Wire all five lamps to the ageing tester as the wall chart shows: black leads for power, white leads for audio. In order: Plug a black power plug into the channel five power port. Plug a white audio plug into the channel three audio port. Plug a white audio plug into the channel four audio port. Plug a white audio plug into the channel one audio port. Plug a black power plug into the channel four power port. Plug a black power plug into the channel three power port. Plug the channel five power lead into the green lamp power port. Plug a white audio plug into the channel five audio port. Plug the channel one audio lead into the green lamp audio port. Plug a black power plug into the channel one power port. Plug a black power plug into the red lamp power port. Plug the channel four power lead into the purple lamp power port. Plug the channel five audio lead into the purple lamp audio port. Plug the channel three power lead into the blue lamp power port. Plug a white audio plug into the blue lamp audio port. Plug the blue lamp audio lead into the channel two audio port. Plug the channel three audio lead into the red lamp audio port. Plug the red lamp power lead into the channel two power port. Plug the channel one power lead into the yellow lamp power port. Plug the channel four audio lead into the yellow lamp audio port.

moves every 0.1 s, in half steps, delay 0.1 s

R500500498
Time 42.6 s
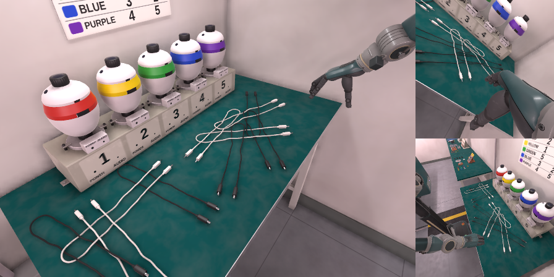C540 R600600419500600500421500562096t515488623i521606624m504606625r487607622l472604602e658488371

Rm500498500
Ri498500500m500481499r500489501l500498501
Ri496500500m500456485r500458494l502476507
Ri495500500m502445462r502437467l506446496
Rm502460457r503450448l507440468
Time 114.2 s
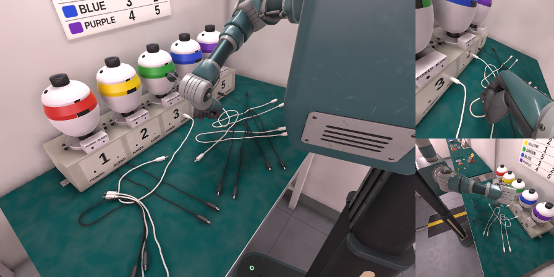C540 R487617416475595519560500580000t521545580i517548625m506543574r490540566l478538559e531535440

R402506395495488494500e376502425
R400506395495490494500e380492415
R400508397495490492500e391496406
R400508397495490492500e404502400
R402508395495490494500
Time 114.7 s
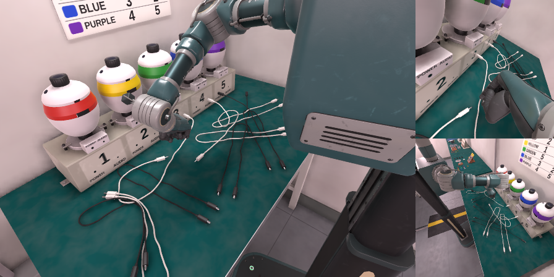C540 R460619388480597512552500585000t521545580i517548625m506543574r490540566l478538559e496537415

R404510395496492496500
R406512398498492496500
R413512406498492496500e456530390
R424512419e473542400
R446518441498496500500e491550425
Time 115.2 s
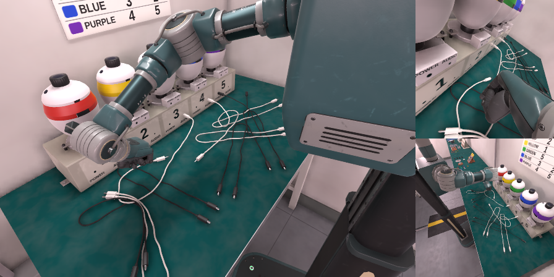C540 R439622365484598509547500588000t521545580i517548625m506543574r490540566l478538559e484542392

R467526465e501548446
R485524485e505536469
hold
hold
hold
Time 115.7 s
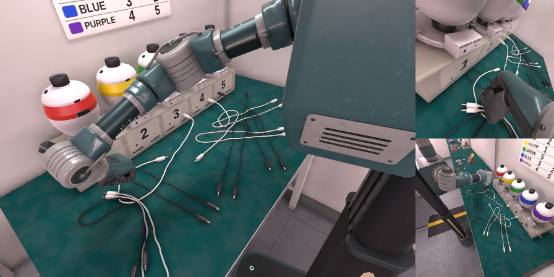C540 R431627356485599507546500589000t521545580i517548625m506543574r490540566l478538559e483551380

hold
R502500500
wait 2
R504500502
hold
R502500500
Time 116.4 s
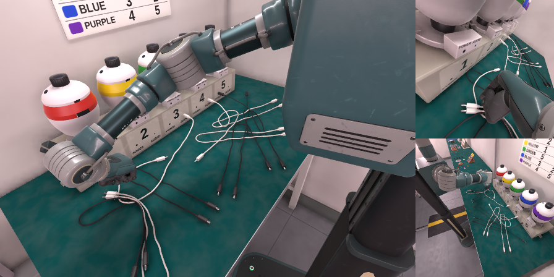C540 R431627356484598507545501589000t521545580i517548625m506543574r490540566l478538559e484551381

hold
hold
R502518498e507520491
R502534498e513534485
R502530498e511530485
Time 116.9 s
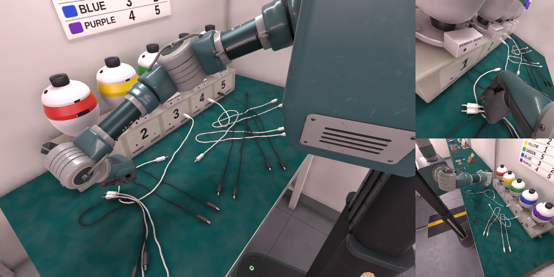C540 R431629356484599507545501589000t521545580i517548625m506543574r490540566l478538559e484552380

hold
R502500498
hold
R502500500
R500502500
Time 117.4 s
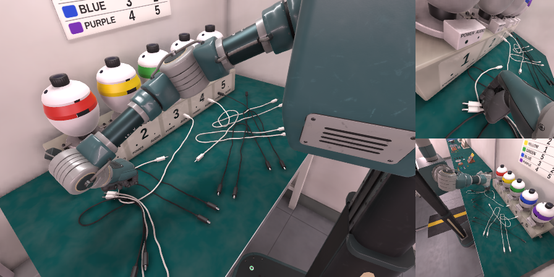C540 R431632356484598507545500589000t521545580i517548625m506543574r490540566l478538559e485556379

R500506500
R500510498
R500510498
R500512500e505512491
R502508500e506514495
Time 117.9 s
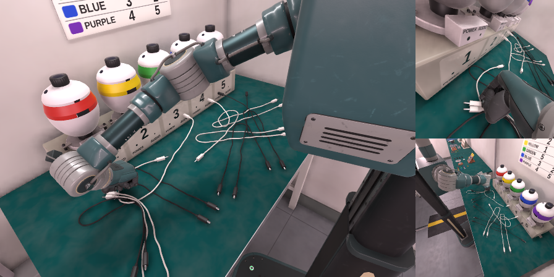C540 R430634356484598507545500589000t521545580i517548624m506543574r490540566l478538559e486557378

R502498500e498498498
hold
hold
hold
hold
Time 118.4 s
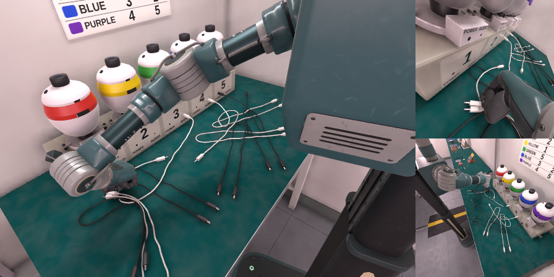C540 R430634357484598508545500589000t521545580i517548624m506543574r490540566l478538559e486557377

hold
R507500491
R513500485e506512497
R518500476e508518495
R520500474e507518491
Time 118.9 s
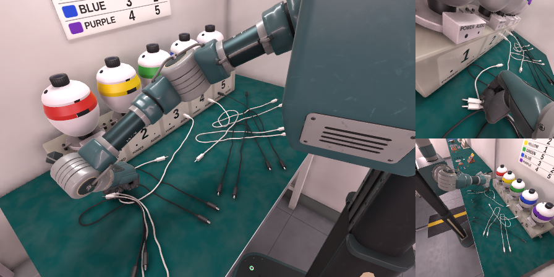C540 R432634355484598507545501589000t521545580i517548624m506543574r490540566l478538559e486557377

R525500462e505514486
R531500449e504514480
R537500440
R537500440i500499500
R537500440
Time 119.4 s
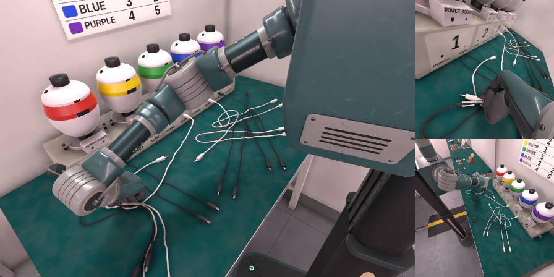C540 R439634344484598508545501589000t521545580i517548625m506543574r490540566l478538559e487561374

R535498446
R521480468500498500500
R505460493
R495436509
R495428511e476450524
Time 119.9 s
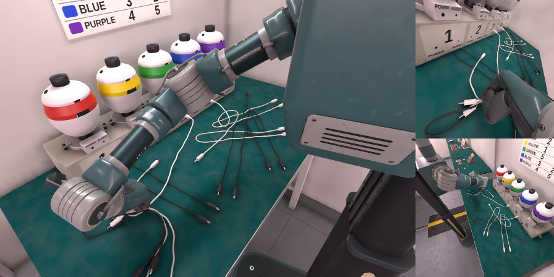C540 R443629336484598507545501589000t521544580i517547624m506543574r490540566l478538559e487562371

R497446506e479456516
Ri500501500e488476505
hold
R502500500
hold
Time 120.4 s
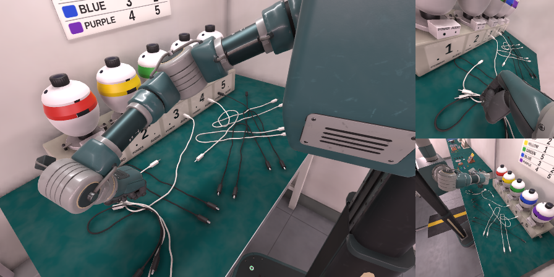C540 R443620337484598507545501589000t521544580i518546624m506543574r490540566l478538559e484555375

Ri500502501
hold
hold
hold
Rt500500502i499503501
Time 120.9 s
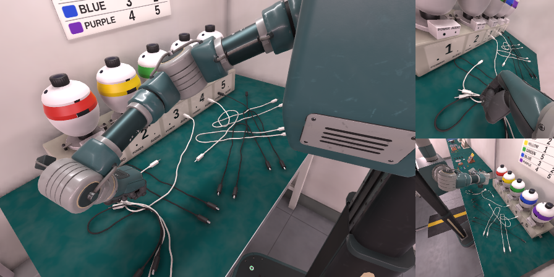C540 R443620337484598507545501589000t521544580i518548625m506543574r490540566l478538559e484555375

Rt499498518i497517504
Rt497481538i497537503
Rt495458540i498548499
Rt495448523i500541495
Rt498463506l501501500
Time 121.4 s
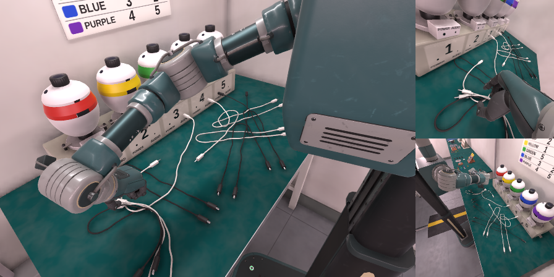C540 R443620337484598507545501589034t517516623i515588628m506543574r490540566l478538559e484555375

Rt499482498
Rt500494498
hold
hold
hold
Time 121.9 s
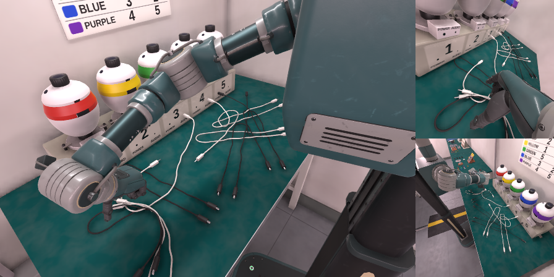C540 R443620337484598507545501589069t515488623i515601625m506543574r490540566l479539559e484555375

hold
hold
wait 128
Rt505502501i501504499m500500501
Rt532523502i503515494m499499515r500499505l500500501
Rt556553490i506524487m498529545r498509534l500499513
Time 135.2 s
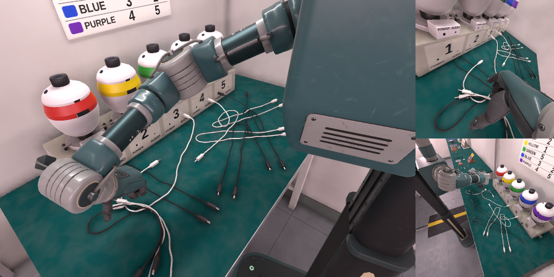C540 R443620337484598507545501589071t516488623i515605624m506543574r490540566l479539559e484555375

Rt552579470i509528481m497581543r494551553l492520540
Rt516587454i509527478m499601512r492596529l481562537
Rt483566461i505517485m500574485r494587500l480577513
Rt476536479i502507493m501531482r499548482l486558488
Rt489510495i499497503m501507495l496519490
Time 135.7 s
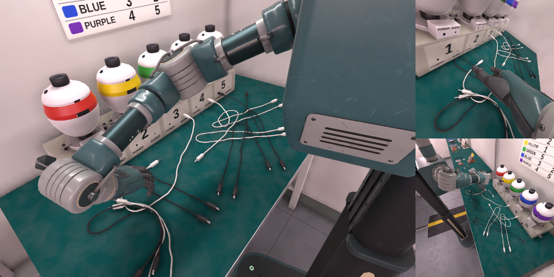C540 R443620337484598507545501589035t571591582i526641601m504641613r482626613l462595603e484555375

Rt496495505i494476519m500480512r501494504l499504496
Rt494480512i491444528m499432516r503457516l503481510
Rt484466511i492422520m501404482r506415497l512442506
Rt473457502i498433505m502425455r506417460l518428481
Rt473463494i501462497m503467455r504451451l514448461
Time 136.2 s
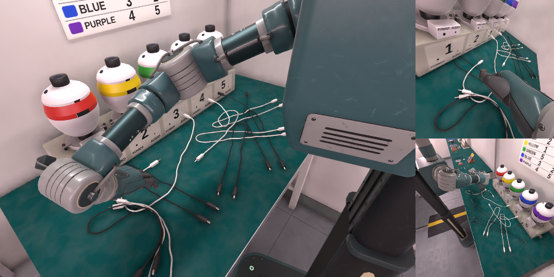C540 R443620337484598507545501589000t550583588i516587628m503576620r486588619l463590603e484555375

Rt481476496i501485497m501494479l510481467
Rt492490496i500496499m500499493l503497486
Rt497497498i500498499r500500494l501499494
R496500504500494500500t498498499i500498499m500500499l500500496
R487500515500484500500t498498499r500501497l500501496
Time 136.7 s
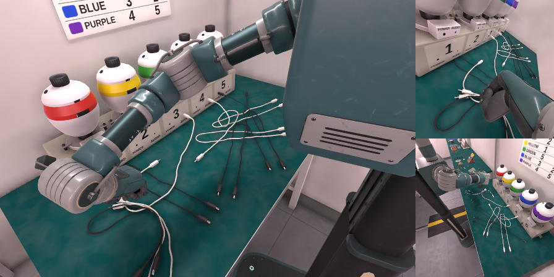C540 R443620337484598507545501589000t524545582i517550625m506544575r490539569l478538563e484555375

R482502524502468500500t499500499i500501500l500501498
R482508524500450500500t499501499i500502501e508500537
R486512519500442500500t499501499i500502501e518518543
R490518517500444500500e522524542
R491522511500458500500e521524530
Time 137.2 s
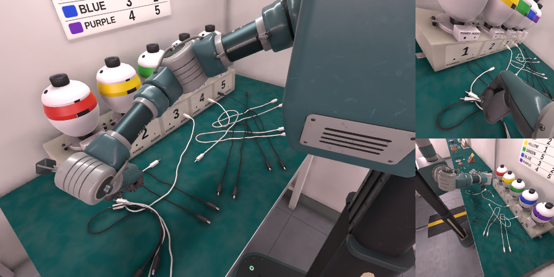C540 R439622342483599502515500599000t522544581i518547624m506544575r490540566l478539560e486554382

R496528504500474500500e517526514
R500524500
R500514498
hold
hold
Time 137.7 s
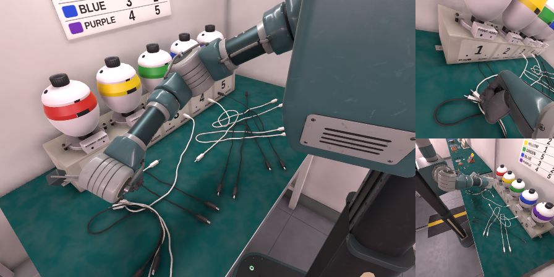C540 R437627344483599499495500600000t521544580i518548625m506544575r490540566l478539560e489559386

R502498500
R496498498
R466500497
R435504494
R427518495
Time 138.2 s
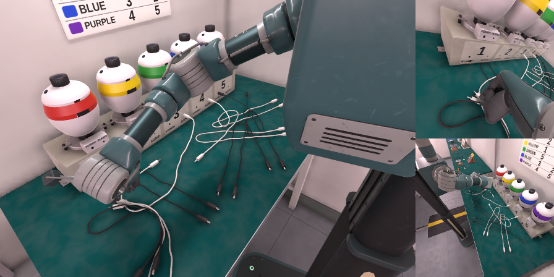C540 R433627343483598499495500600000t521544580i518548625m506544575r490540566l478539560e488559384

R445530495
R472524497
hold
R502500498500498502500
hold
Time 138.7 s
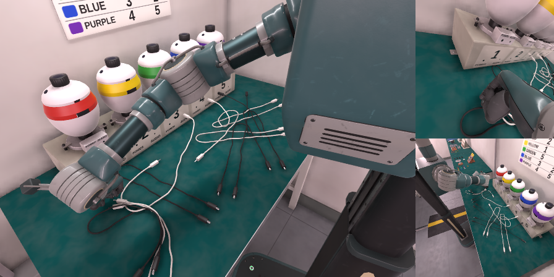C540 R423632342483599499495500600000t521544580i518548625m506544575r490540566l478539560e486558375

R502500500
R500502500
R500506500
R502510498
R502512498
